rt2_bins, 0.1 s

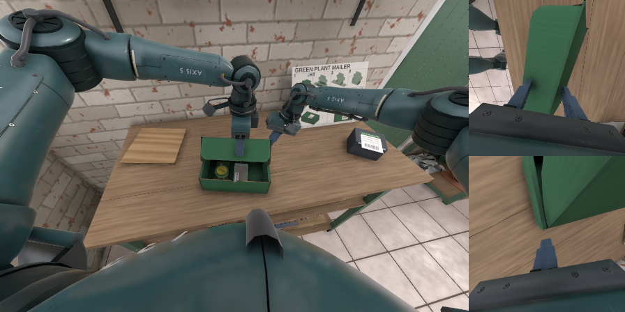R 576 -68 111, -3 31 -95, -12 94 31, 0. L 466 41 193, 2 1 -100, 100 7 2, 59. Base. Head 8 48. Camera 108 11 533, 66 9 -74, 13 -99 0

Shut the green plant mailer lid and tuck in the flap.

0 127 145 121 128 131 127 255 125 128 121 129 117 128 119 128 128 128 128 128
